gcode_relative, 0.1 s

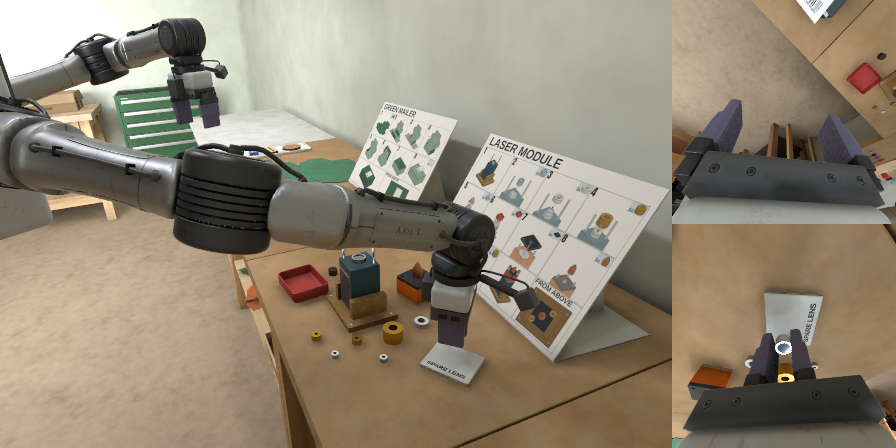R 402 -734 54, 0 0 -100, -97 -26 0, 19. L 441 -80 330, 0 0 -100, 0 -100 0, 94. Base. Camera -128 -963 495, 69 60 -40, 63 -77 -6

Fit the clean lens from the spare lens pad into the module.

T1 G91 G1 X2.7 Y16.5 Z22.1 A0.0 B0.0 C0.0 S12.8
